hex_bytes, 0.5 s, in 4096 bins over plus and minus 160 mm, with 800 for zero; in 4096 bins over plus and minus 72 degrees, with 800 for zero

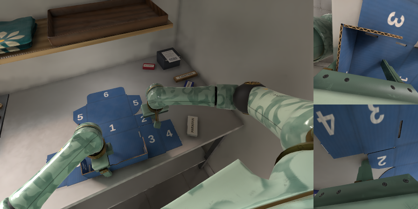R -18 608 416, -10 97 24, -95 -1 -32, 0. L -201 608 202, -1 100 2, -38 -3 93, 94. Base. Camera 622, 0 78 63, 100 0 0

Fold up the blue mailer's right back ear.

7CB837726800800800FFF800800800800800800263800800800
